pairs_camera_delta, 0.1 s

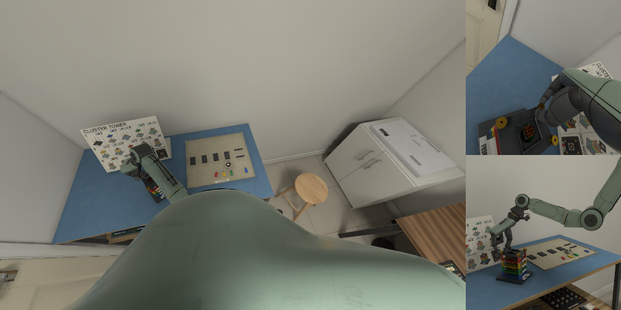R -510 116 850, -1 52 85, -100 -8 4, 6, tips 21 39 148, 21 74 150, 8 53 76, -14 51 67. Base. Camera 941, 0 -53 -85

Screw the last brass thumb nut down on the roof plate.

position x=+1 y=+0 z=+1 rotation rx=-0.5 ry=-9.4 rz=-15.1 grip=-1 thumb thumb_x=-1 thumb_y=+0 thumb_z=+0 index index_x=+0 index_y=-2 index_z=-1 middle middle_x=+0 middle_y=+0 middle_z=+7 ring ring_x=+0 ring_y=-1 ring_z=+6 | base forward=+0 left=+0 turn_left=+0.0
